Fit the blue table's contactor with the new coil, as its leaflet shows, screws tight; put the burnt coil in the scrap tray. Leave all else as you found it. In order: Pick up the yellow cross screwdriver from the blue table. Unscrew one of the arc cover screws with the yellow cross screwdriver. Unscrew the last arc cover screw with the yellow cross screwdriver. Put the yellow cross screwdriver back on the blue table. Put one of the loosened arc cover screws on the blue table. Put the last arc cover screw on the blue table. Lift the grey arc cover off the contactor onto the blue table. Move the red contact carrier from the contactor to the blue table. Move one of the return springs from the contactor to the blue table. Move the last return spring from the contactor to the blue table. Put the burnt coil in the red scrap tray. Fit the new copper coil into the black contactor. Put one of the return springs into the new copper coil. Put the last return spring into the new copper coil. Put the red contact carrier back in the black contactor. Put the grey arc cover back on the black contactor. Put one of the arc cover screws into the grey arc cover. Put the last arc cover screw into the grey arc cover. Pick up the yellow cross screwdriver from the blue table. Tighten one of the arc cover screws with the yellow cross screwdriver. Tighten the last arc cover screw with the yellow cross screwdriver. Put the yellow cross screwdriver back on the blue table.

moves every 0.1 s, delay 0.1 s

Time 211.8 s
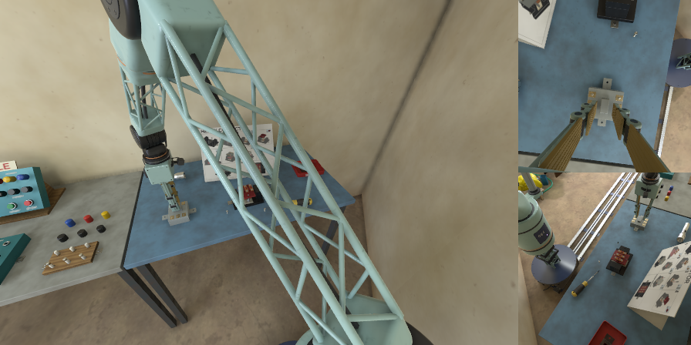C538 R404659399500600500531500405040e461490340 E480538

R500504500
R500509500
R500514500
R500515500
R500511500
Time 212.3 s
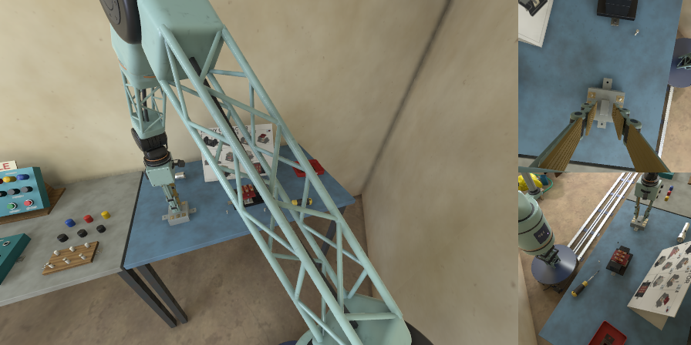C538 R404664399500600499531499405040e459493342 E480538

R500505500
hold
R500500500501500500460
hold
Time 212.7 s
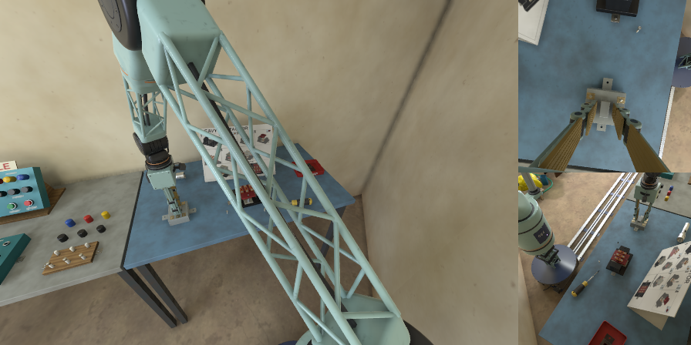C538 R404665399500600500531500405040e459493342 E480538

R500501500500500500500
hold
hold
hold
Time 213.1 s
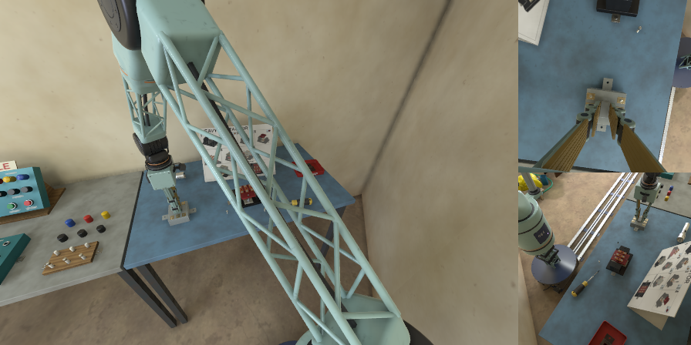C538 R404665399500600500531500405021e459493343 E480538

hold
hold
R500494500
R502487501
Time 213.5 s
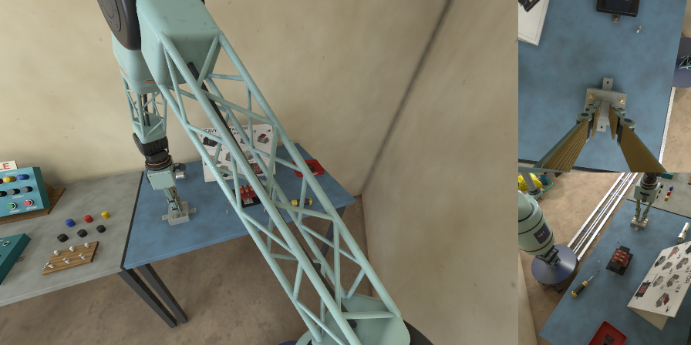C538 R404665399500600500531500405021e459492342 E480538

R509479503
R517474506
R529473510
R540475514
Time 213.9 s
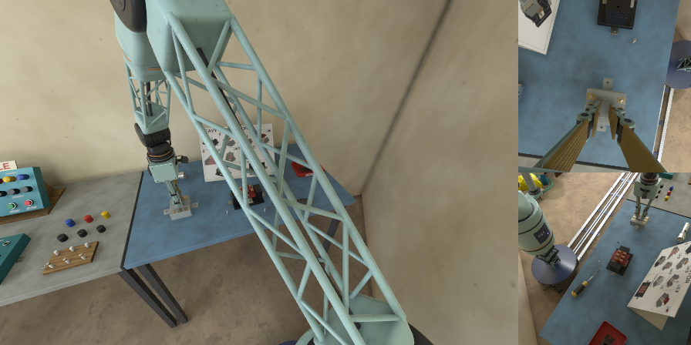C538 R412654402500600501531501405021e467485340 E480538

R549478517
R555480519
R557481520
R558481520
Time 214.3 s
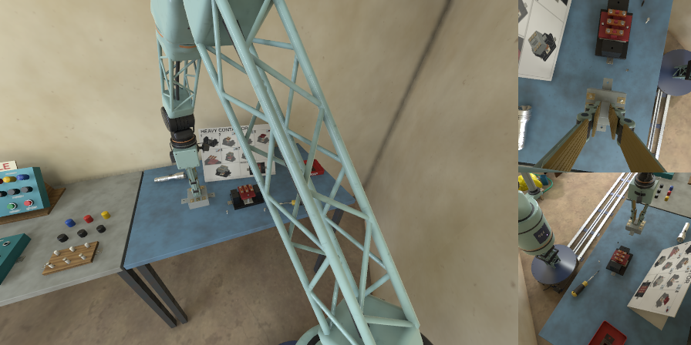C538 R435645409498600500531501405021e484477341 E480538

R558481520
R557481520
R557482520
R557482520
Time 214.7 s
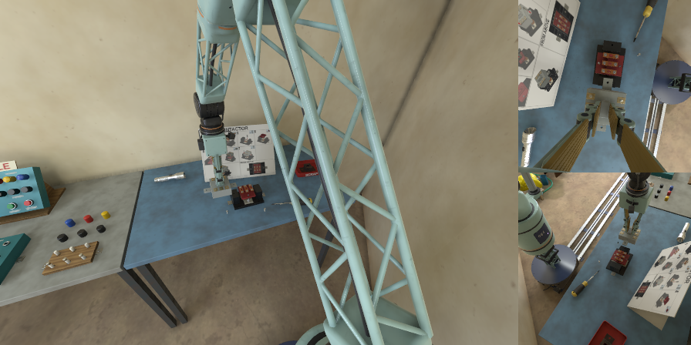C538 R460637418498600500531501405021e500471341 E480538

R552487519
R544495516
R533506512
R522516508
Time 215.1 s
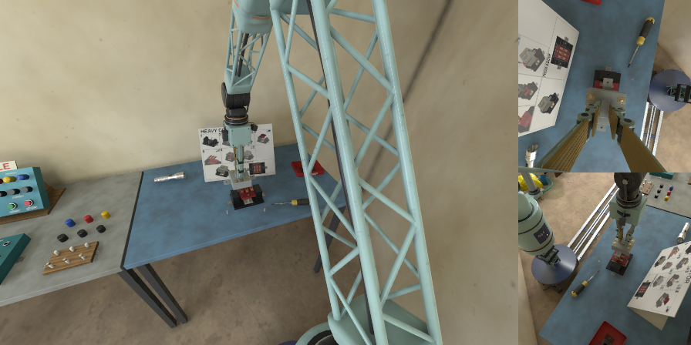C538 R479634425498600500531500405021e510470344 E480538

R511527504
R504533501
R500529501
R500518501
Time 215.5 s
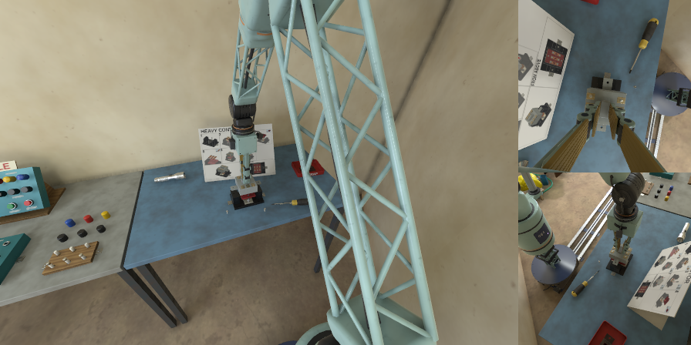C538 R483647426500600499531499405021e509475351 E480538

R500508500
hold
hold
hold
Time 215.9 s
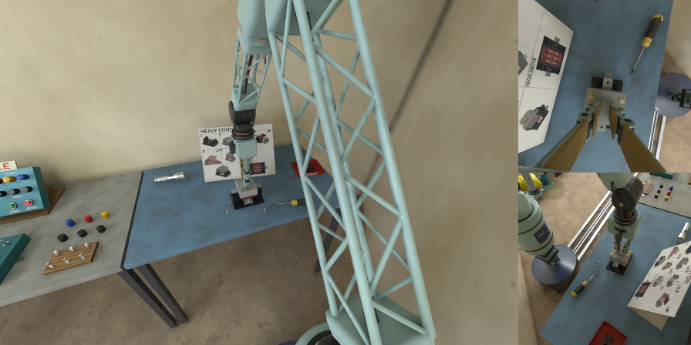C538 R483649426500600500531500405021e509476352 E480538

R500502499
R500504499
R500505499
R500505500
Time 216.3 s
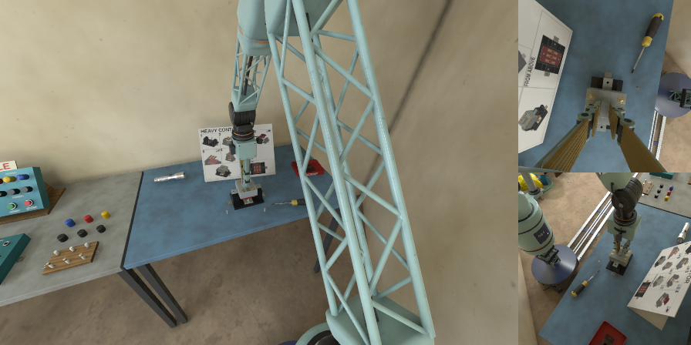C538 R483651426500600500531500405021e508477353 E480538

R500505500
R500504500
R500503500
hold
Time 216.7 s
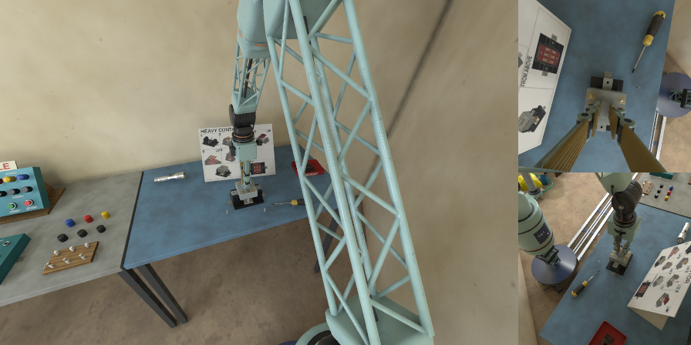C538 R483653426500600500531500405021e508477354 E480538

hold
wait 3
R500501500500500500519
hold
hold
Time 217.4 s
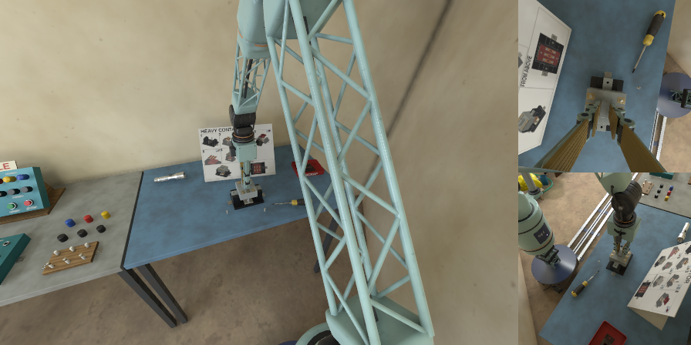C538 R483653426500600500531500405021e508477354 E480538

hold
hold
hold
hold
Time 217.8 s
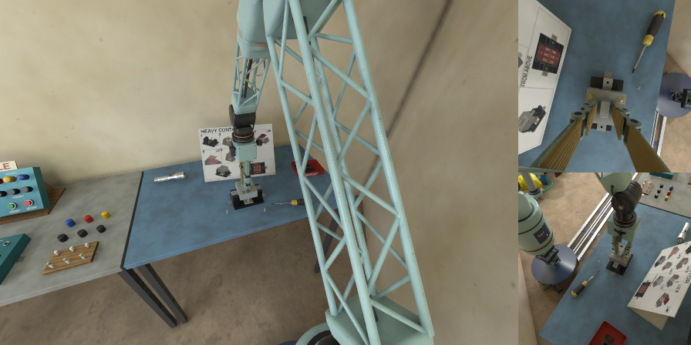C538 R483652426500600500531500405040e508477354 E480538

hold
R500497500
R500492500
R502484498
R504478496500500500478
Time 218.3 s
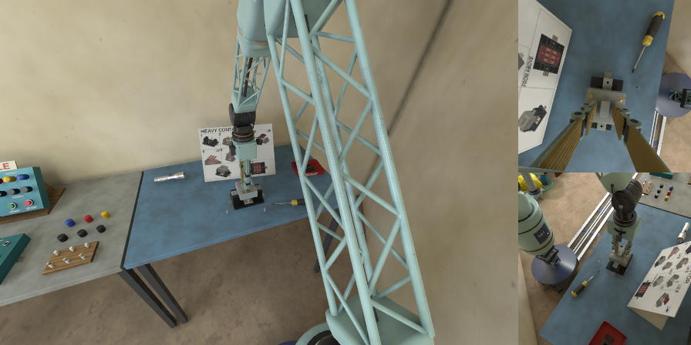C538 R483650426500600500531500405040e509475352 E480538

R510480491
R516488485
R524498479
R530506473
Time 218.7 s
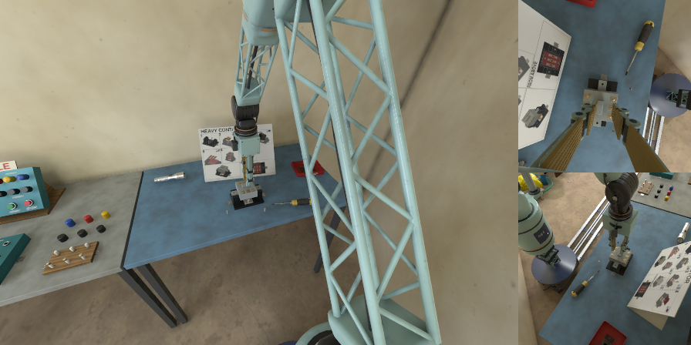C538 R488643420500600501531501405024e514469345 E480538

R532515472
R530520472
R525524478
R518527484
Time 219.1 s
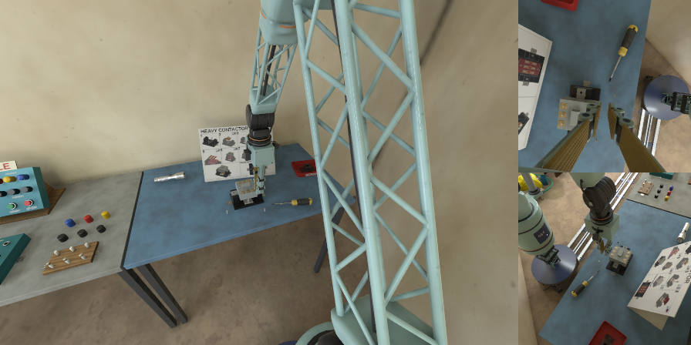C538 R501650408499600501531501405018e520468344 E480538

R511531491
R505532496
R501527498
R500519500
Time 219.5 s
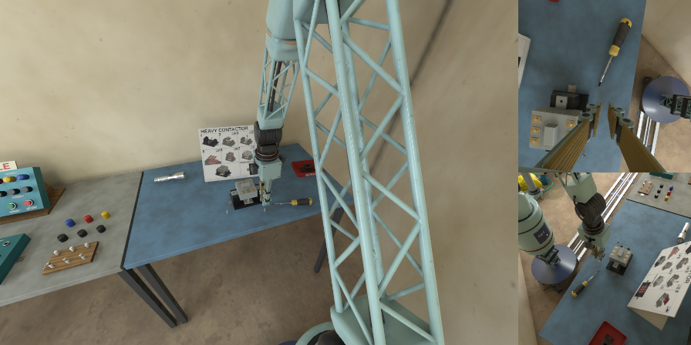C538 R506664405500600500531500405018e519475353 E480538

R500509500
hold
hold
hold
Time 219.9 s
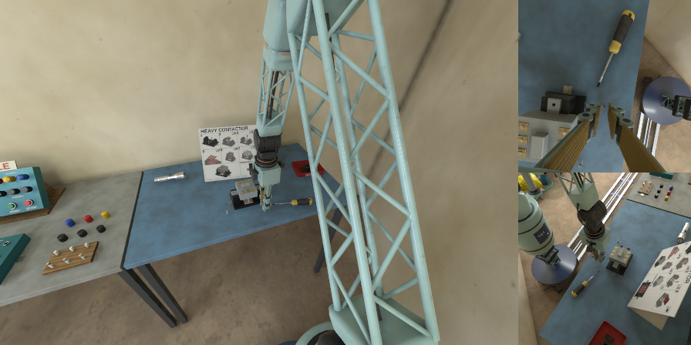C538 R506667405500600500531500405018e518476355 E480538

hold
hold
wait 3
R500507500
R500514500
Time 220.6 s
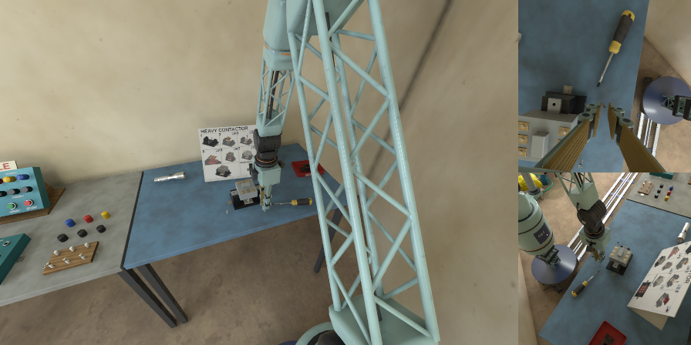C538 R506667405500600500531500405018e518477356 E480538

R500513500
R500507500
hold
hold
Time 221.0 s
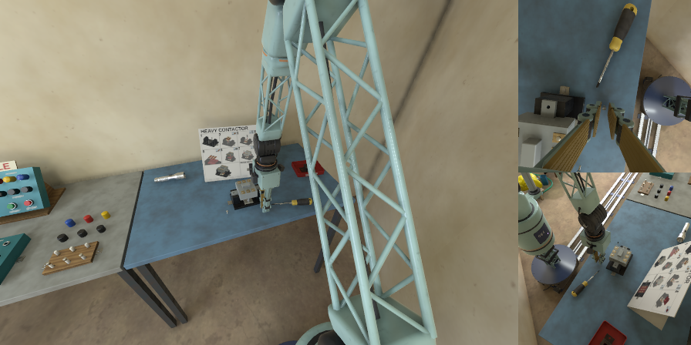C538 R506672405500600500531500405018e517479359 E480538

hold
R500500500500500500482
hold
hold
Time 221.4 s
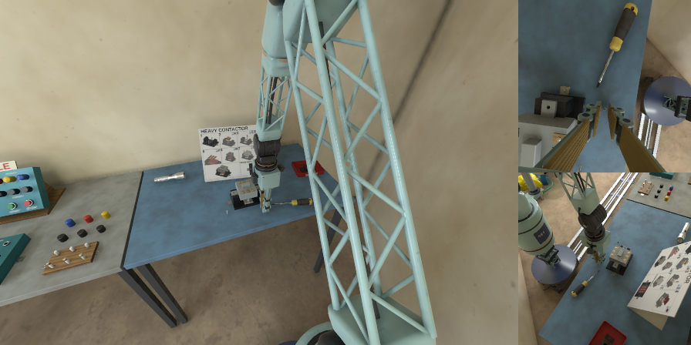C538 R506672405500600500531500405015e517479359 E480538

hold
hold
hold
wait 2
R500495500
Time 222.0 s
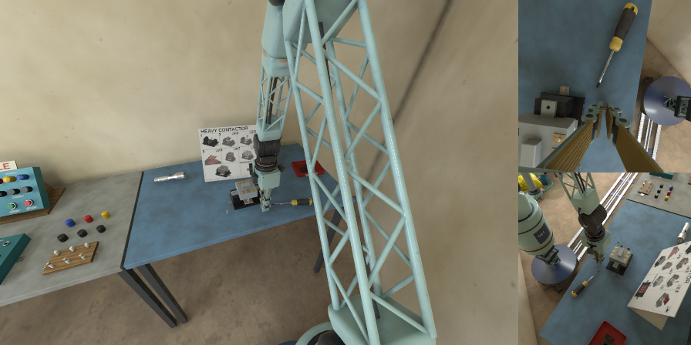C538 R506672405500600500531500405007e517479359 E480538

R500488500
R500477500
R499470502
R497466507
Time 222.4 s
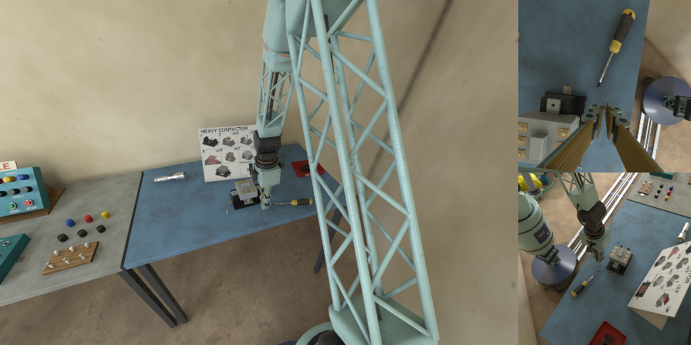C538 R505663405500600501531501405007e519473352 E480538

R495465515
R493465525
R490467534
R488473539
